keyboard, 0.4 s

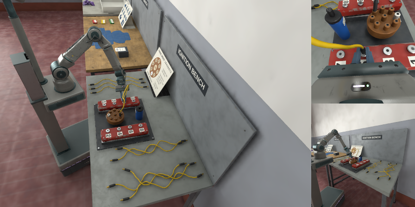R -166 1106 1128, 21 65 -73, -96 0 -27, 15. Base. Camera 1210, 6 71 71, 100 -9 0

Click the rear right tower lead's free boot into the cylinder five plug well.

> f1 k1 l1 x14
